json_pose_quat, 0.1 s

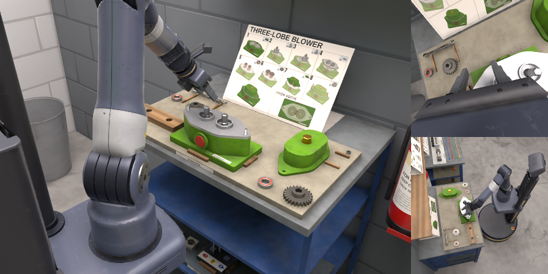R 520 209 159, 61 -4 -79, -7 -100 1, 54. Base. Camera -256 -579 685, 59 61 -53, 72 -70 0
{"arm": {"position": [0.520, 0.209, 0.159], "rotation": [0.013, 0.946, -0.030, 0.322], "gripper": 0.054}, "base": [0.000, 0.000, 0.000]}

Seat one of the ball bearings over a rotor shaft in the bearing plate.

{"arm": {"position": [0.536, 0.256, 0.145], "rotation": [0.021, 0.935, -0.047, 0.350]}}
